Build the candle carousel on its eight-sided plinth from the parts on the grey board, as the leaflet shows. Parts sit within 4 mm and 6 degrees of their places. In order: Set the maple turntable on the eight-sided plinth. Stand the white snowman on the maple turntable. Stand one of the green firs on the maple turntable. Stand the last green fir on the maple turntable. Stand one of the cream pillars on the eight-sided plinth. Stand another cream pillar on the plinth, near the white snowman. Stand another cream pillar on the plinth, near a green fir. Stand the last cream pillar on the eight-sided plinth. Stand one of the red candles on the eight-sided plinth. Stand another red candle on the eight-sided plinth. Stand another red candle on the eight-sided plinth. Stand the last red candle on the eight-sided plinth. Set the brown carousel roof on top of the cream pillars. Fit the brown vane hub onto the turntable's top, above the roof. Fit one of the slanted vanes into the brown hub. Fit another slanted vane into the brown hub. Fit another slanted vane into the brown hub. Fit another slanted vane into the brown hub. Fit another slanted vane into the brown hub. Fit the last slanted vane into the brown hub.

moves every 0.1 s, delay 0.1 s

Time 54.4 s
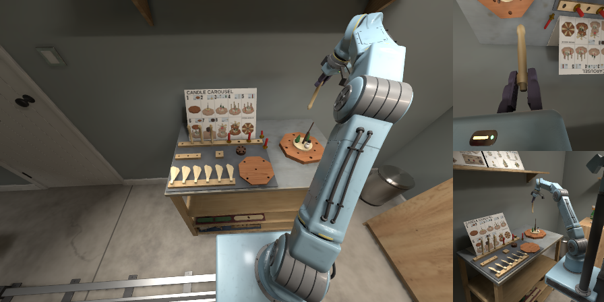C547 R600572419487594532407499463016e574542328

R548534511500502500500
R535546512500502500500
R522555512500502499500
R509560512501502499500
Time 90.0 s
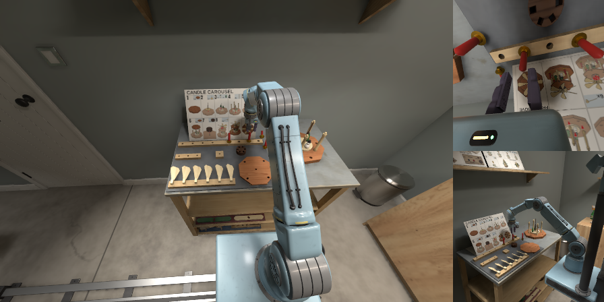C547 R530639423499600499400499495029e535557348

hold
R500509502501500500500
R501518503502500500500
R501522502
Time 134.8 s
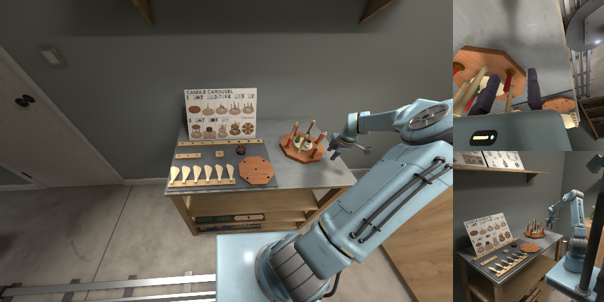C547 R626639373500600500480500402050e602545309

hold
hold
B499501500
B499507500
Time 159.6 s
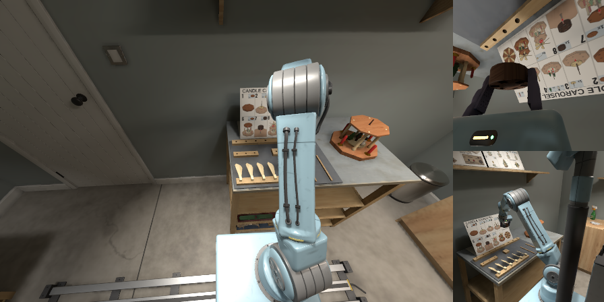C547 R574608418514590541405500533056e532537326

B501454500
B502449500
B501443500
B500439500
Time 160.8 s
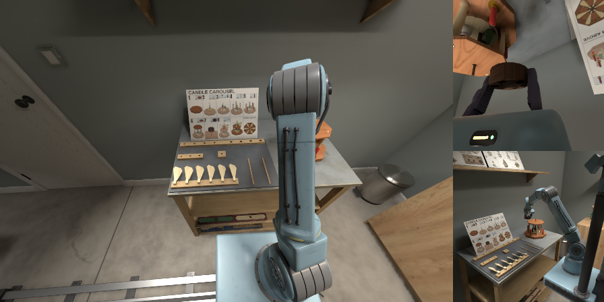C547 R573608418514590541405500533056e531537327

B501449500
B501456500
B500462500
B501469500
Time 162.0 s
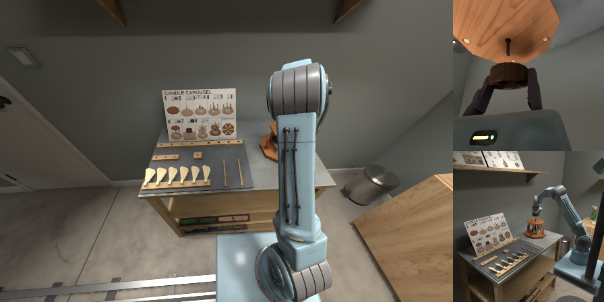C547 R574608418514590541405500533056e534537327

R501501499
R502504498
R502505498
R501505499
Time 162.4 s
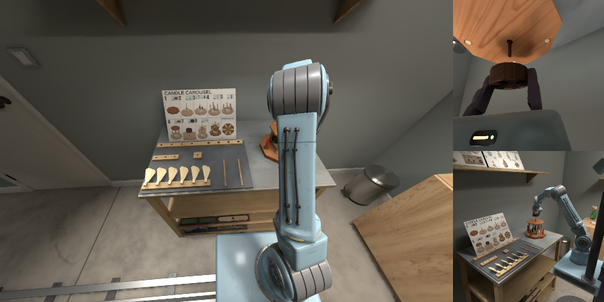C547 R574609418514590541405500533056e534537327

R500505500
R500505500
R500505500
R500504500
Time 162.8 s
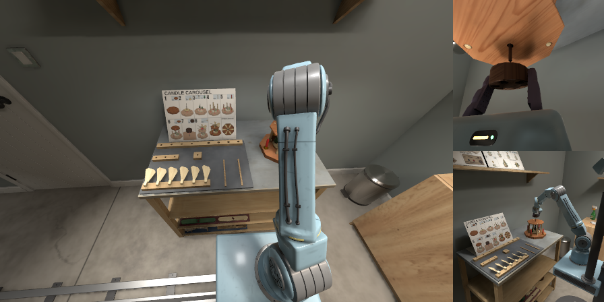C547 R574611417514590541405500533056e535537327

R500505500
R500505499
R500505500
R500504500
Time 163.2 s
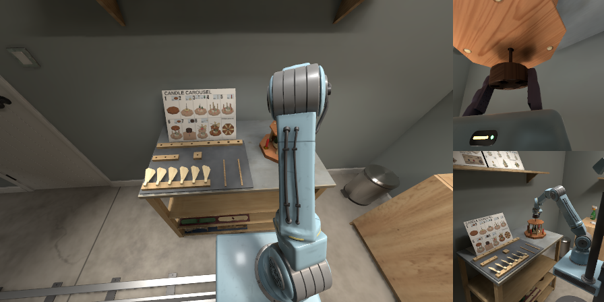C547 R574614417514590541405500533056e535538328

R500505500
R500505500
R500505500
R500505500
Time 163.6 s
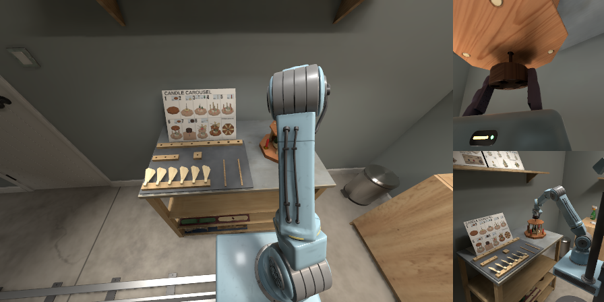C547 R574616417514590541405500533056e535538328

R500505500
R500505500
R500505500
R500505500
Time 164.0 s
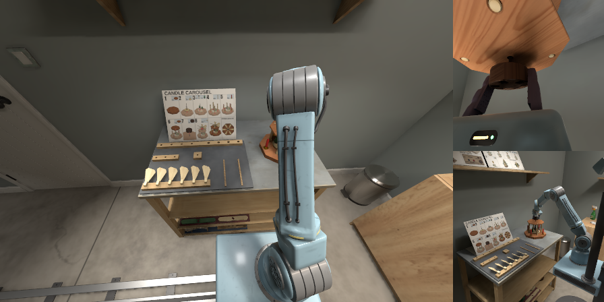C547 R574618417514590541405500533056e535539329

R500505500
R500505500
R500505500
R500503500
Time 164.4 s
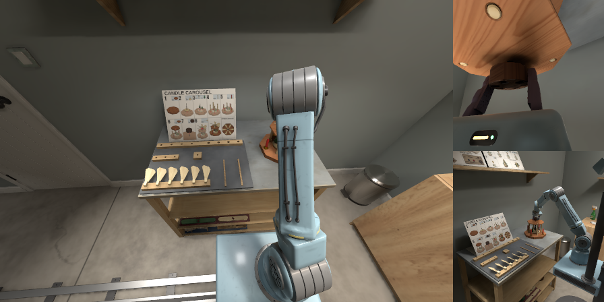C547 R574620418514590541405500533056e535539330

hold
hold
R500501500500500500510
R500500500500500500509
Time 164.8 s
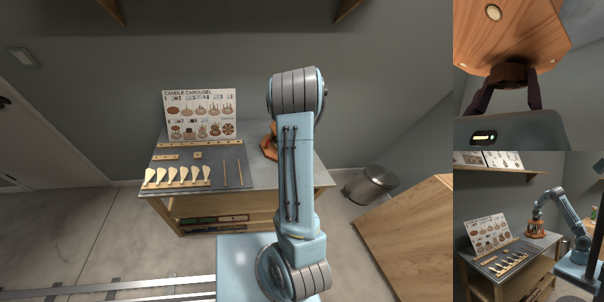C547 R574621418514590541405500533057e535539330

hold
R500497500
R499488500
R499479500
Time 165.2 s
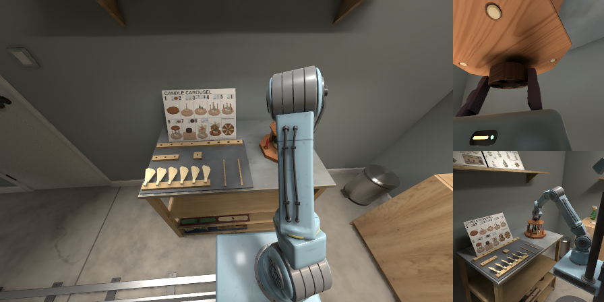C547 R574620417514590541405500533066e535539330

R500475500
R497476499500500500460
R483485490498499501500
R467496479496497501500
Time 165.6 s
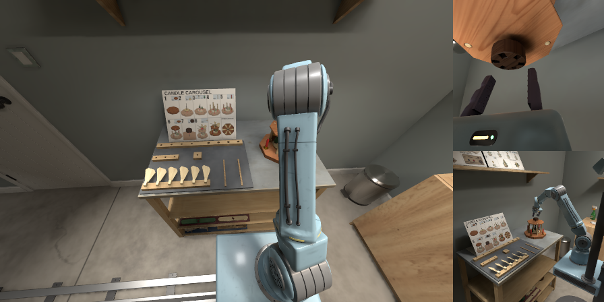C547 R572609417514590541405500532053e534537326

R455500472495496502500
R449501469494495502500
R447501467493495502500
R448501468493495502500e483490473
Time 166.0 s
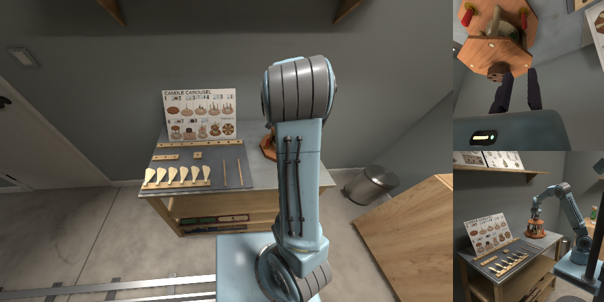C547 R552609404509594534403500526026e528531316

R448500468494495501500
R447501467493495501500
R447501467493495502500
R447502467493495502500
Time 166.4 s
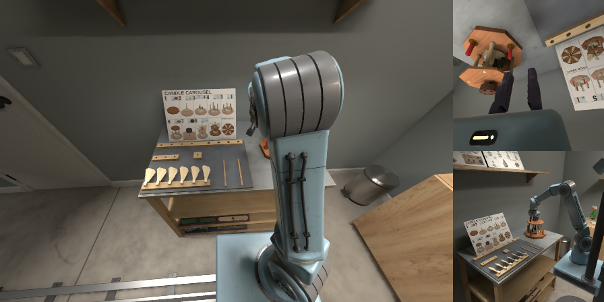C547 R530610390505597526402500519026e522527304

R447507467493495501500
R448513468493494501500
R451520470493494501500
R455527471493495501500
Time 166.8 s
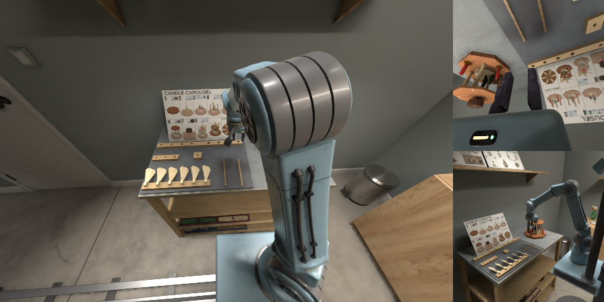C547 R507614375501599516401500511026e518525296

R458534474493495501500e475510503
R462540476493495501500
R464543477493495500500
R466545478494495500500
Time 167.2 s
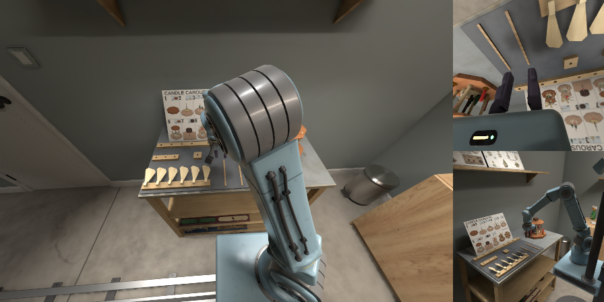C547 R488630363500600505400500503026e508529297

R468544480494495500500
R472539482494495500500
R478531486496496501500
R485521490497498501500
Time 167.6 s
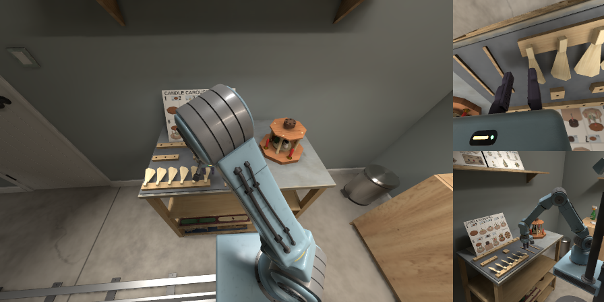C547 R475648355500600496400500496026e496537303

R493510495
hold
hold
R501499500
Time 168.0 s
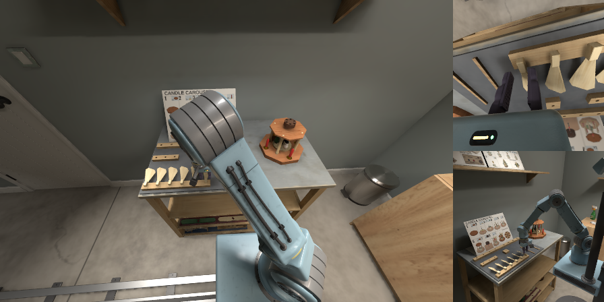C547 R472652353500600494400499495026e492541305

R501501500
R501508499500499500500
R501515499
R502515499
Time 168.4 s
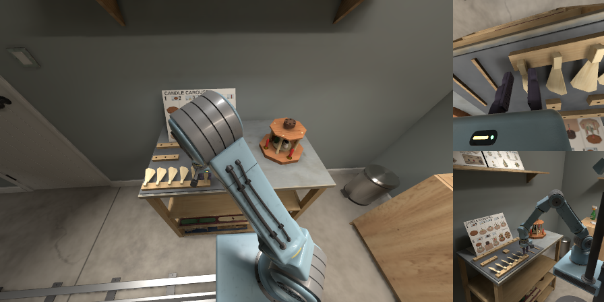C547 R472654353500600494400499494026e492541305

R503510500
R502504500
hold
R500500500
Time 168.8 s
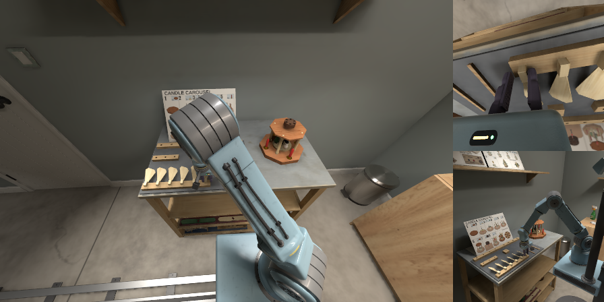C547 R473658352500600494400499494026e491543308

R500500500500500500474
hold
R500500500
hold
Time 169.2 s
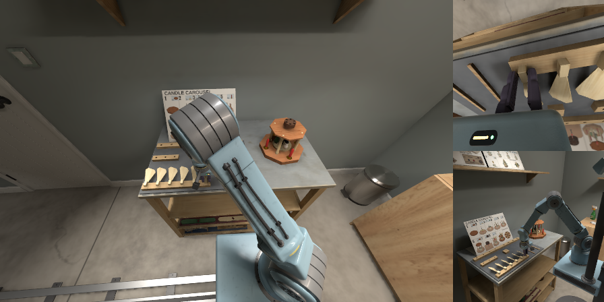C547 R473658352500600494400499494012e491543308

hold
hold
hold
hold
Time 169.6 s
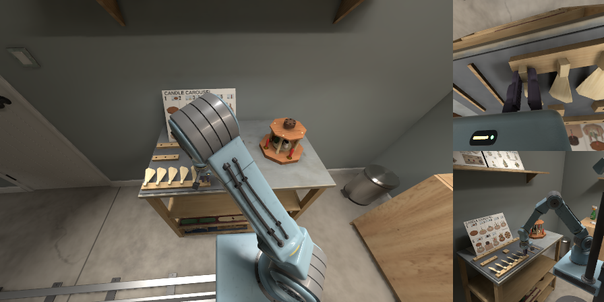C547 R473658352500600494400499494010e491543308

hold
hold
R499500500
hold
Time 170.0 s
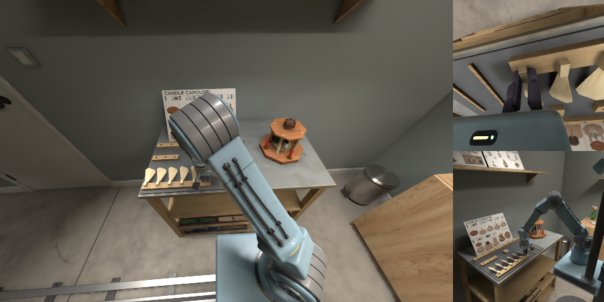C547 R473658352500600494400499494010e491543308

hold
R499490500
R499480500
R499475500
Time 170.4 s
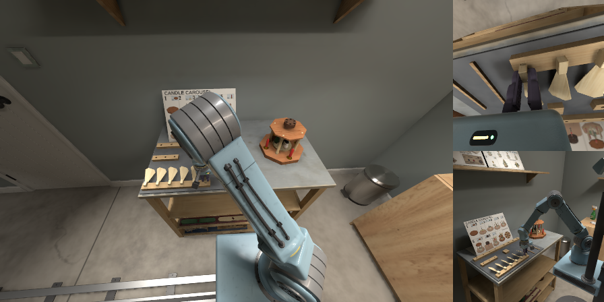C547 R473655352500600494400499494010e491542307

R501476502
R512471508500502500500
R524464515500503500500
R532458520500504500500e525484493
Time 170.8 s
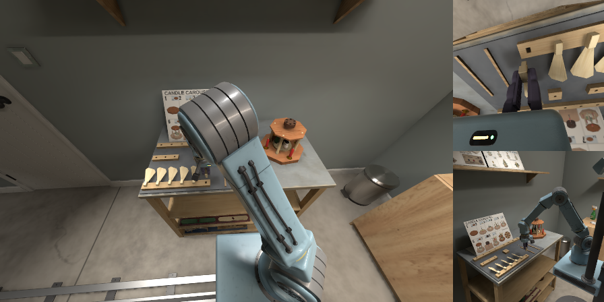C547 R477643355499600495400499496010e497537303

R536455522500505500500
R538453523500505500500
R539454525500505500500
R542459527500505499500
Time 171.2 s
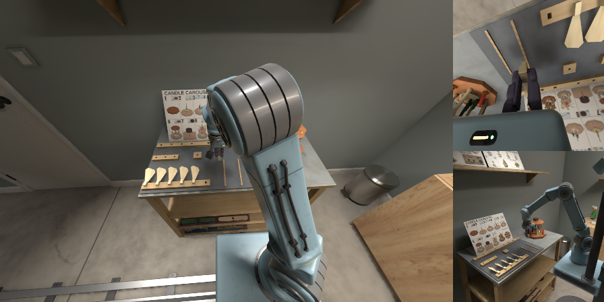C547 R493622365499600495400499503010e509530300

R545465528501505499500
R549472531501505500500
R551480532500505500500
R553488534500506500500
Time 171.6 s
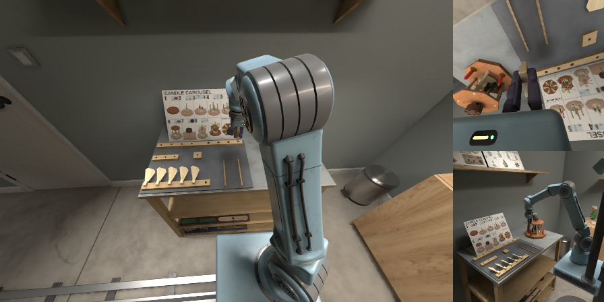C547 R513608378499600496401499510010e519528303

R554493534501506500500e508510528
R555497534501505499500
R555500535501505499500
R555501535501505500500
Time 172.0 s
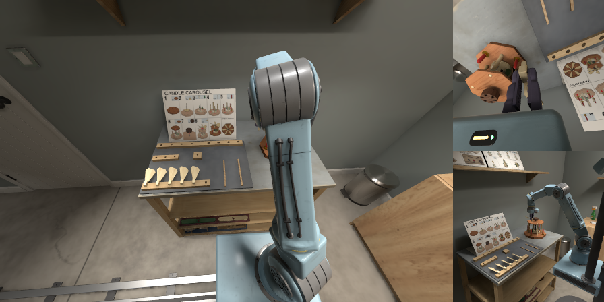C547 R537605393499600497402500519010e523532315

R555500535501505500500
R555500535501505500500
R555501534501505500500
R553501533501504500500
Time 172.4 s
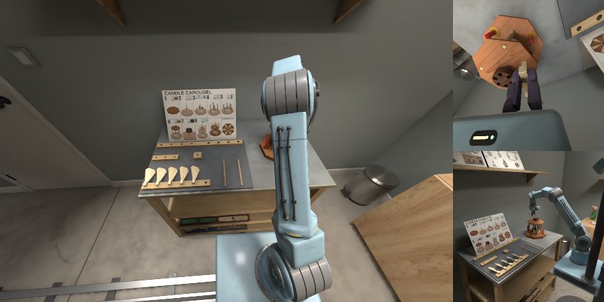C547 R562605409499600497403500526010e533541332

R548502530501504499500
R534507522501504499500
R519513513501503500500
R506509505e502508506
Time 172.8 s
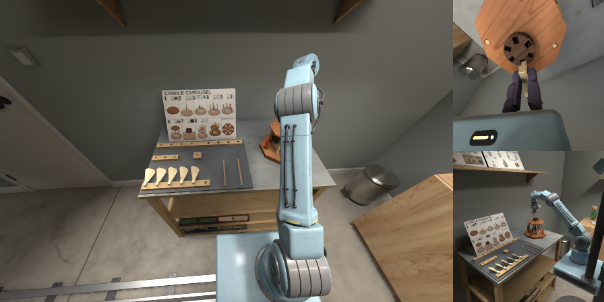C547 R580607420499600498405500532010e546554346

Re497503502
R499500500
hold
hold
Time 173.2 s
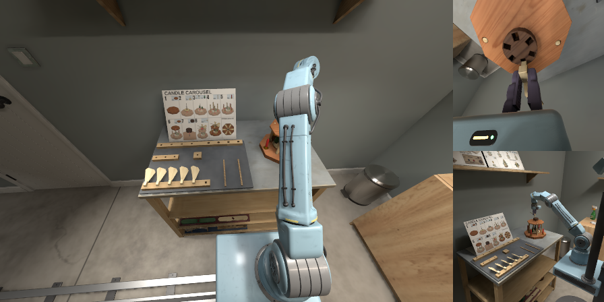C547 R581609421499600499405500532010e547556348

R501502500
R502504499501500501500
R502505499
R501504500
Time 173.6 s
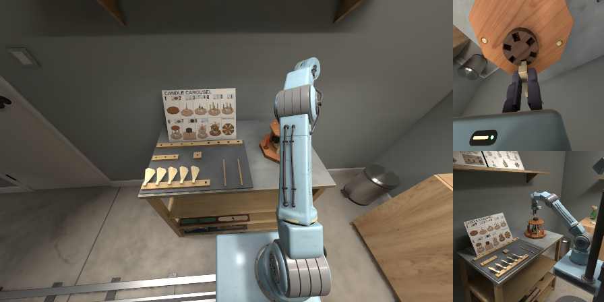C547 R582610421498600499405498533010e547556347

R500504500
R500505500
R500504500
R500505500
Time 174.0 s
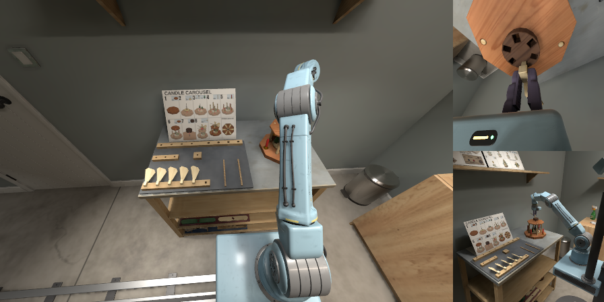C547 R582612421498600500405498533010e547556348

R500505500
R500505500
R500505500
R500504500
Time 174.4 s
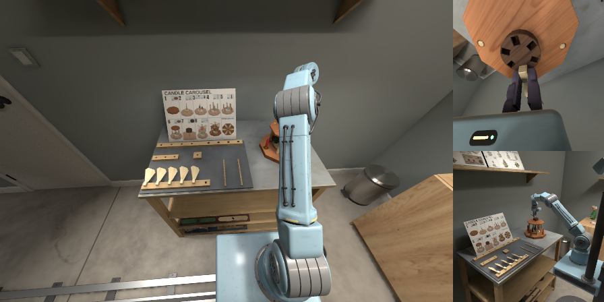C547 R582614421498600500405498532010e547556348

R500503500
hold
hold
R500500500500500500510
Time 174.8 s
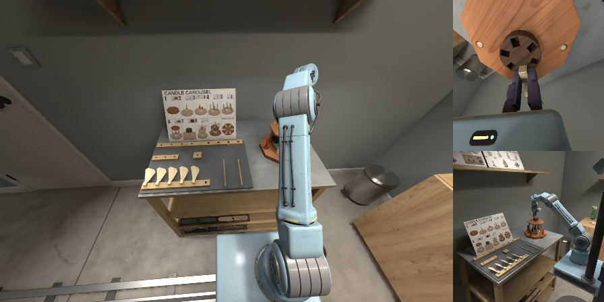C547 R582615421498600500405499532010e547556348

R500500500500500500505
R499500500
R499498500
R499490500
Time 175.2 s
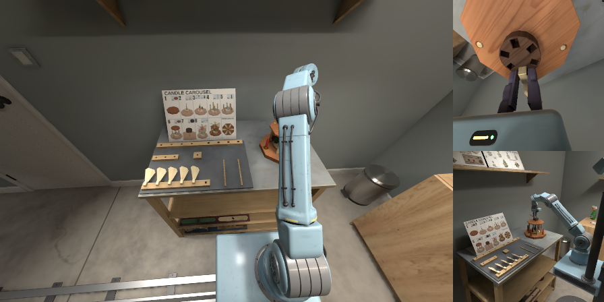C547 R581615421498600500405499532016e546556348

R500482500
R501479500
R497481499500500500510
R481488491500499500500
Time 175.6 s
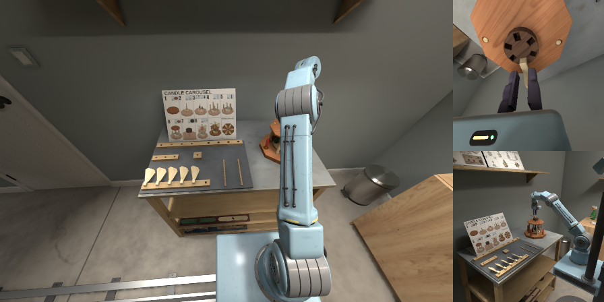C547 R581607421498600500405499532016e547555347

R463496482500497500500
R451499475499496500500
R446500472499496500500
R444500471499496500500e466477468
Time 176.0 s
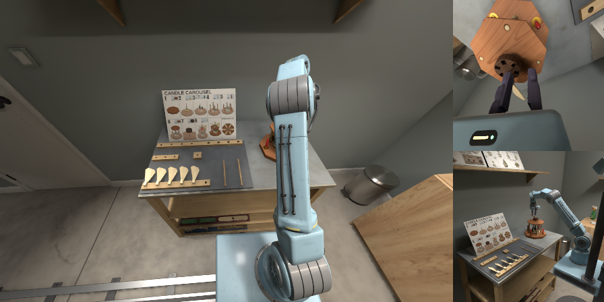C547 R564606412498600499404499528026e538546339

R444499471499496500500
R443500472499496500500
R444500472499496500500
R443500472499496500500
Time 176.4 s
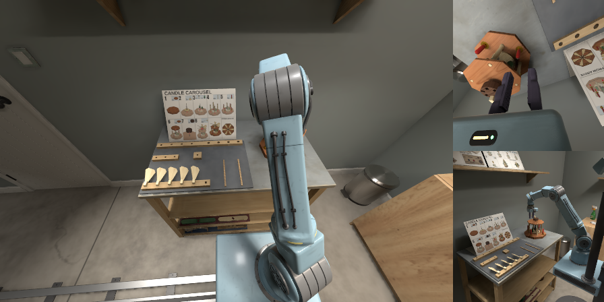C547 R539606399498600498403499523026e525537324

R443500471499495500500
R444500471499495500500
R444500472499496500500e483493475
R444503472499496500500e482496478
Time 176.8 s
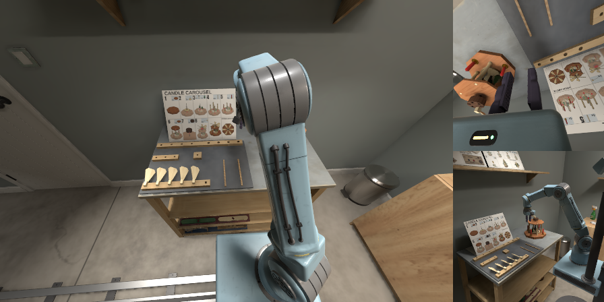C547 R514606386499600497401499516026e518531311

R443507472499495500500
R446512473499496500500
R446519473499496500500
R449526474500495500500
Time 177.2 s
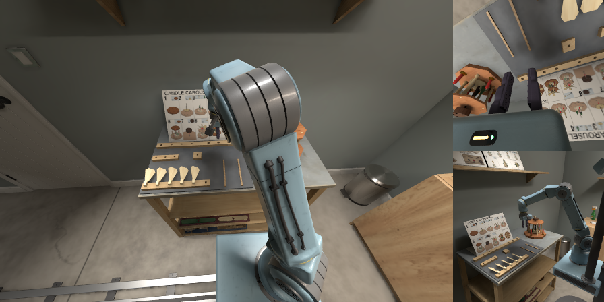C547 R489610374499600496400500510026e510530303

R451532476500495501500
R455537478499496501500
R458541479499496500500
R459543479500496500500e467519499
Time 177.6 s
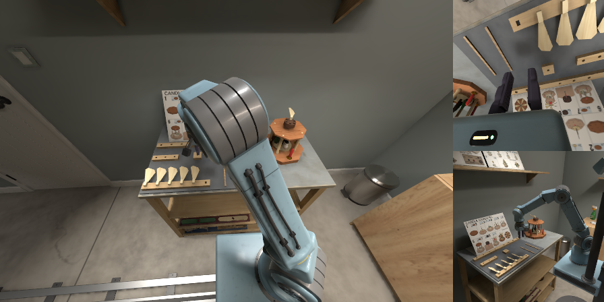C547 R469625363499600495400499503026e500534300

R460544479500496500500
R462543481499496500500
R465539483499496500500
R473529486500497501500
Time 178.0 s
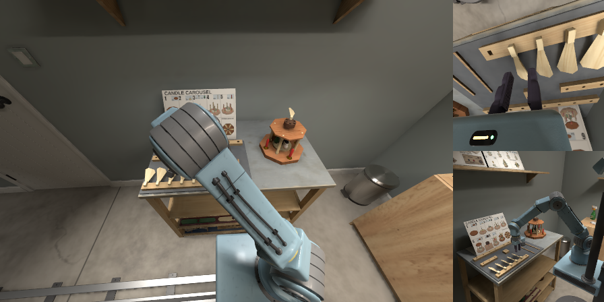C547 R451644354500600494400500497026e486543300

R481520490500498501500
R491510496
hold
hold
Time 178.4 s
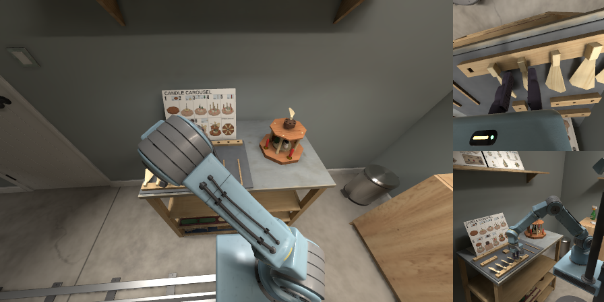C547 R444652351500600493400499494026e479549301

hold
R501509500
R501517500
R502516500
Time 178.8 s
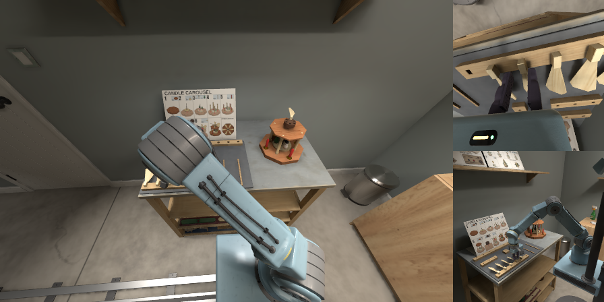C547 R444654351499600494400499494026e479550301

R502511500
R502505500
hold
hold
